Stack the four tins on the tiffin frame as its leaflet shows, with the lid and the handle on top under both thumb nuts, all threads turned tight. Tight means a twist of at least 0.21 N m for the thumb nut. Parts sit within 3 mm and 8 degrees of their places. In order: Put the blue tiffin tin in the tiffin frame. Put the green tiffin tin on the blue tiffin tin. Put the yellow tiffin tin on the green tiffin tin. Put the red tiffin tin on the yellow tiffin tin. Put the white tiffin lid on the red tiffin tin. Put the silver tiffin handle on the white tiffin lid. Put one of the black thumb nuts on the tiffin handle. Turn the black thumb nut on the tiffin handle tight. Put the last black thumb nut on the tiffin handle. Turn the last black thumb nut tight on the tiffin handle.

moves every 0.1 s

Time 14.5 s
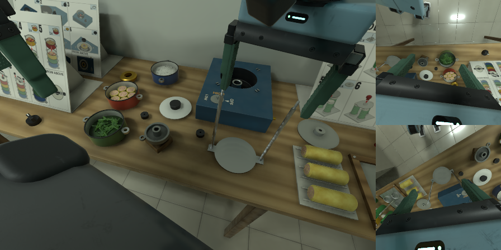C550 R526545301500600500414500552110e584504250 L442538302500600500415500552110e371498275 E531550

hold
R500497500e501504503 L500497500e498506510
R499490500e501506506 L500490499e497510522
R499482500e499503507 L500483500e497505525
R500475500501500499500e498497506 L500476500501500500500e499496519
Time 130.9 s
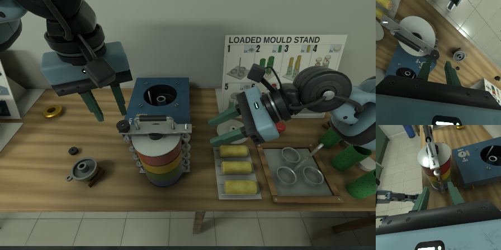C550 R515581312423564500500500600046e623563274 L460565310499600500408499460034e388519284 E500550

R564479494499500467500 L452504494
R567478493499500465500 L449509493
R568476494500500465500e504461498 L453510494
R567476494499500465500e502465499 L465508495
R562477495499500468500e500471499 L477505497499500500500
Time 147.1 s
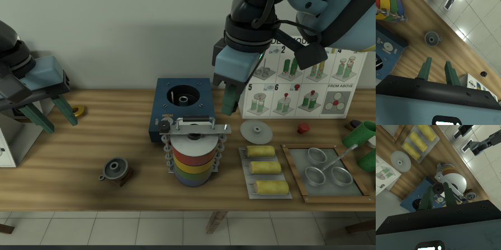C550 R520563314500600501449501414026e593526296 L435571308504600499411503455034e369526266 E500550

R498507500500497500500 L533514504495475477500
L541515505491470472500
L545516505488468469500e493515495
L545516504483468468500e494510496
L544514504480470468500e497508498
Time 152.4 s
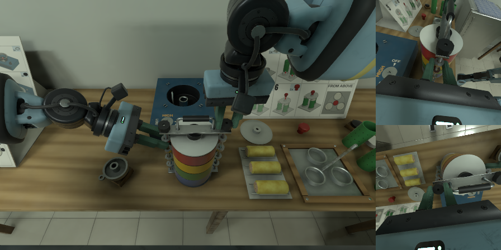C550 R520576313500600500400500504026e595530296 L487590312587550501501500400021e375536277 E500550

R499503500500560500500e499493499
R498503500501560500500
R498503500501560500500
R498503501500559500500e498492499
R498503501500559500500
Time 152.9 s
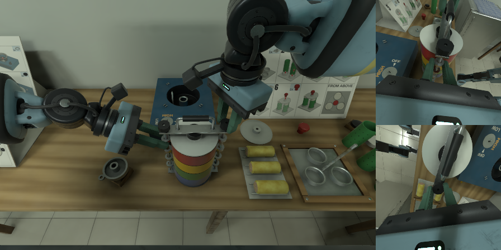C550 R520577313500600500459501591026e595526295 L487590312586550501501500400021e375536277 E500550

R498503501501560500500
R498503501501560500500e499491498
R499503501501560500500
R499503502501560500500
R499503502501560500500e500490497
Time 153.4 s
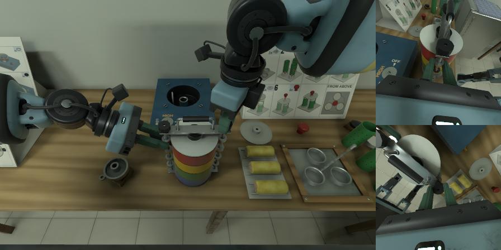C550 R520577313500600499564501577026e595522294 L487590313587550501501500400021e376537278 E500550

R499503502501560500500 L499500501500500500500
R499503502501560500500
R500503502501560500500e499488496
R500503502501560500500 L500500501
R500503502501560499500
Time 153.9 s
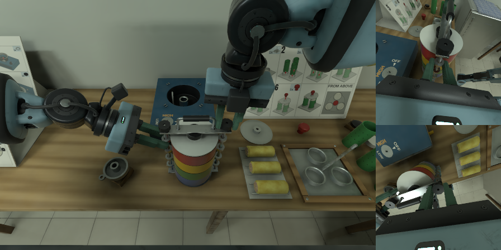C550 R520577313499600499597500477026e595516292 L487590312587550501501500400021e376536277 E500550

R500503501501560499500e497487496
R500503501501560500500
R501503501500556500500
R501503501500535499500
R501503501500513499510
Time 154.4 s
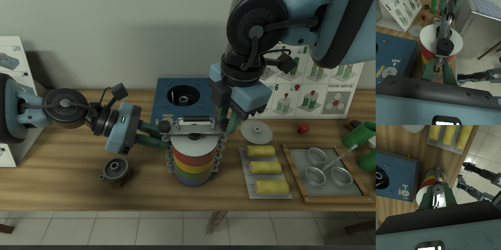C550 R520577313499600500546500411026e593510290 L487590312587550501501500400021e376536277 E500550

R501503501500503500508
hold
R500500500
R500497499
R500483499
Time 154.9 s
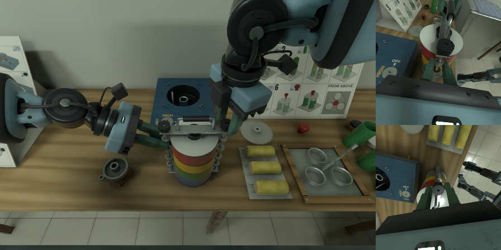C550 R520577313499600500545500411034e593510290 L487590312587550501501500400021e376536277 E500550

R500470500500496500500e499486493
R500477500500477500500e498493497
R500492500500456499500e501506503
R500501501500446499500e502513506
R500501501500444500500
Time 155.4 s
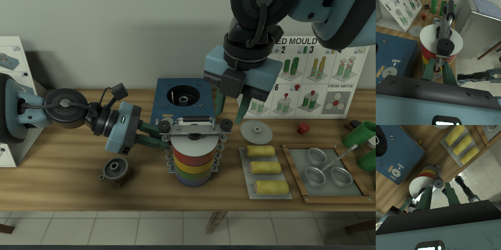C550 R520569313500600500590500457034e594510289 L487590312587550501501500400021e376536277 E500550

R500500500500445500500
R500500499500445500500
R500501500500444500500e500510504
R500500500500444500500
R500500500500445500500
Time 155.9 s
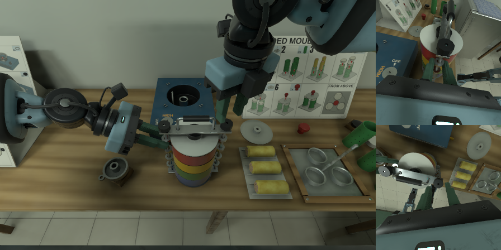C550 R520568313500600500583500556034e595516292 L487590312587550501501500400021e376536277 E500550

R500500500500445500500
R500500500500444500500e499508503
R500500500500444499500
R500500500500444499500
R500501500499444500500
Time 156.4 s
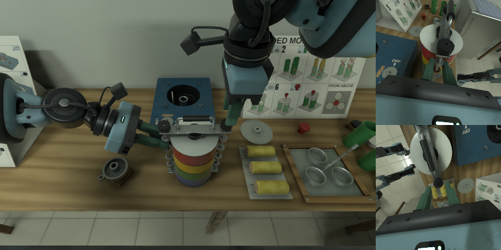C550 R520568313500600500492500600034e595521294 L487589312587550501501500400021e376536277 E500550

R500501500499445500500
R500500500500445500500e500506502
R500500500500444500500
R500500500500444500500
R500501500500445500500
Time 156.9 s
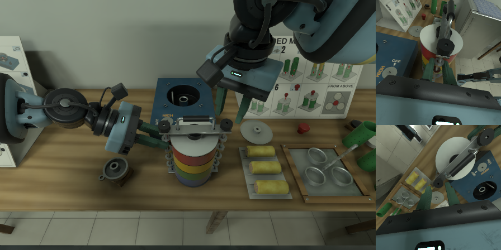C550 R520568313500600500410500544034e595527295 L487590312587550501501500400021e376536277 E500550

R500500500500445499500
R500500500500444499500e498506502
R500500500500444500500
R500500500500444500500
R500501500500448500500
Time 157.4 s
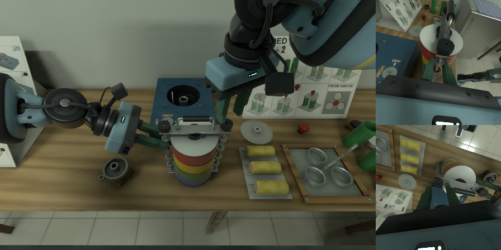C550 R520568313500600500417500444034e594532296 L487590312587550501501500400021e376536277 E500550

R500500500500468499500e498501501
R500500500500489499500
hold
hold
R500514500500500500500
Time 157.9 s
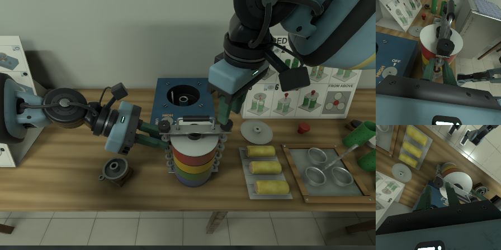C550 R520569313500600501429500430034e594532297 L487590312587550501501500400021e376536277 E500550

R499526500
R500521500
R500507500500500500466
R500501500
hold
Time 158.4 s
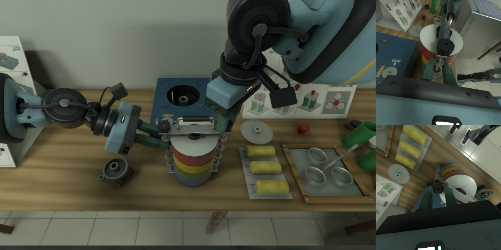C550 R520576313500600500429500430026e594536297 L487589312587550501501500400021e376536277 E500550

hold
R500500500500504500500
R500500500500524500500
R500500500500546501500
R500500500500556501500e502492498
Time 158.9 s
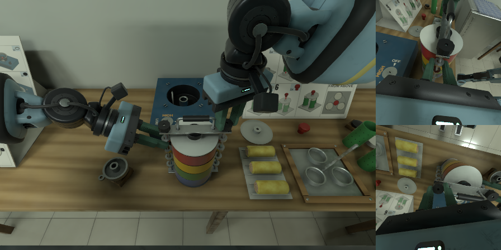C550 R520576313500600500405500468026e594536297 L487590312587550501501500400021e376536277 E500550

R500500500500558500500
R500500500500559500500
R499500500501558501500
R499500500501558501500e501491498
R499500500501558500500
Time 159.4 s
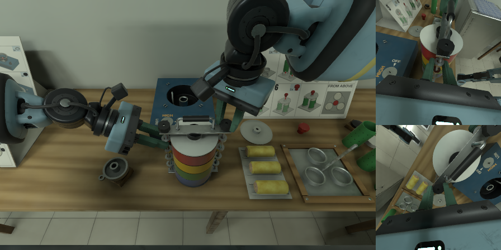C550 R520576313500600500429501570026e595532296 L487590312587550501501500400021e375536277 E500550

R499500500501559500500
R499500500501559501500
R499500500501558501500e501492498
R499500501501558500500
R499500501501558500500
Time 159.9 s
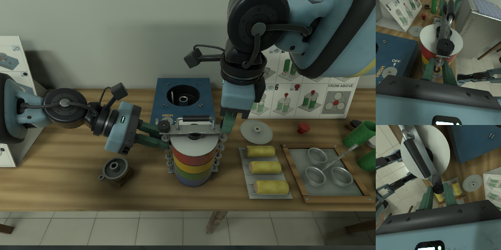C550 R520576313500600499519501598026e595528295 L487590312587550501501500400021e375536277 E500550

R499500501501558500500
R499500501501559500500e500490498
R499500501501559500500
R499499501501558500500
R499499501501558499500e499488497
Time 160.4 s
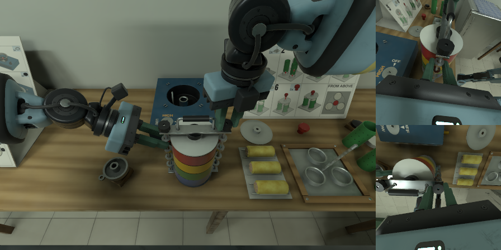C550 R520576313499600499598501517026e595524294 L487590312587550501501500400021e376536277 E500550

R499499502501559499500
R499499501501559499500
R500499501501558499500
R500499501501558499500e497487497
R500499501500558499500
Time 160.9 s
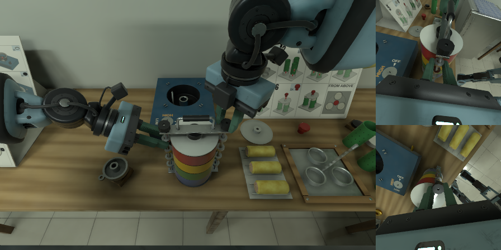C550 R520576313499600500560500420026e595519293 L487590312587550501501500400021e376536277 E500550

R500499501500554499500
R500499501500534500500
R500499501500513500510
R500499500500502500508
hold
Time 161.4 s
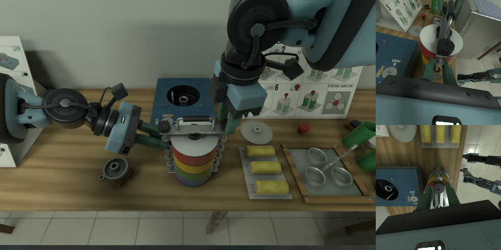C550 R520576313499600500523500403034e594516292 L487590312587550501501500400021e376536277 E500550

hold
R500498500
R500486500e499490496
R500474500500496500500
R500480500500476499500
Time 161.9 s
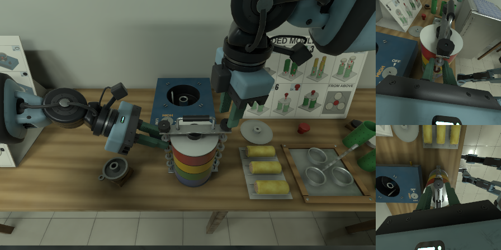C550 R520568313499600500530500405034e594512290 L487589312587550501501500400021e376536277 E500550

R500493500500455499500
R500501500500444500500
R501501500500442500500
R501501500500442500500
R500500500500442499500e499507503
